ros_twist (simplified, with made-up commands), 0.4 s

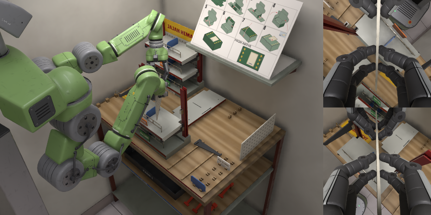R 535 -137 1183, 59 34 -73, 53 -85 4, 3, tips 18 -8 146, 18 11 146, -18 10 146, -18 -9 147. L 613 -89 1173, -21 -16 -96, -54 84 -2, 0, tips 19 7 146, 18 -7 146, -18 -7 146, -18 7 145. Base. Camera -357 -872 2062, 60 48 -64, 58 -81 -6

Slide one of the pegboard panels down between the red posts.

right_twist: {linear: {x: -0.002, y: 0.001, z: 0.036}, angular: {x: 0.00, y: 0.00, z: 0.00}}
right_gripper: {position: 0.017}
right_thumb: {thumb_x: 0.000, thumb_y: -0.015, thumb_z: 0.002}
right_index: {index_x: 0.000, index_y: 0.012, index_z: 0.004}
right_middle: {middle_x: 0.000, middle_y: 0.013, middle_z: 0.000}
right_ring: {ring_x: 0.000, ring_y: -0.017, ring_z: 0.000}
left_twist: {linear: {x: 0.000, y: 0.000, z: 0.000}, angular: {x: 0.00, y: 0.00, z: 0.00}}
left_gripper: {position: 0.000}
left_thumb: {thumb_x: 0.000, thumb_y: 0.000, thumb_z: 0.000}
left_index: {index_x: 0.000, index_y: 0.000, index_z: 0.000}
left_middle: {middle_x: 0.000, middle_y: 0.000, middle_z: 0.000}
left_ring: {ring_x: 0.000, ring_y: 0.000, ring_z: 0.000}
cmd_vel: {linear: {x: 0.000, y: 0.000}, angular: {z: 0.000}}
